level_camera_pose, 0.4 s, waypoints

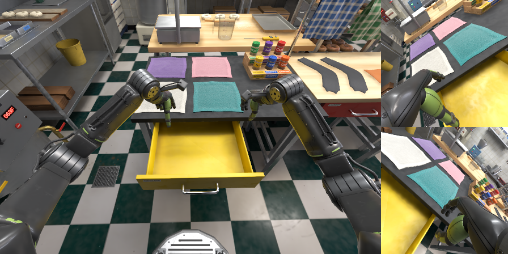R 235 472 472, 1 100 0, -16 0 99, 44, tips 15 17 124, 24 77 125, 7 77 125, -10 40 66, -22 39 59. L -82 472 460, 14 98 -13, -3 -13 -99, 96, tips 15 12 123, 24 -105 124, 6 -106 125, -10 -40 66, -22 -39 60. Base. Head 0 50. Camera 1409, 0 77 64, 100 0 0
R559618368501600500484500599044t500500500i500500500m500500500r500500500l500500500 L479618365514598487497487401096t500500500i500500500m500500500r500500500l500500500 B500500500 E500500

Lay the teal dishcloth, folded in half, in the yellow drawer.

R559618368501600500484500599045m499500500 L499614368499600500488500401096
